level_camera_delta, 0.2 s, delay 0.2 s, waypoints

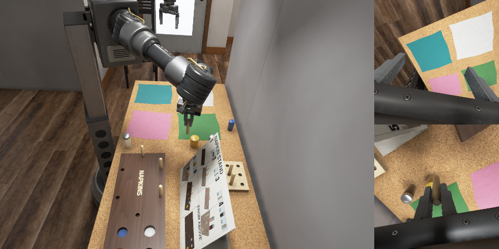R 51 723 856, 0 100 0, -97 0 23, 15. L -86 487 1546, 0 100 0, 84 0 -54, 110. Base. Camera 934, 4 65 76, 100 -6 0

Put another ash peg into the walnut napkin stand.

R445501432501500500485 L500501500500501499500 B500500500
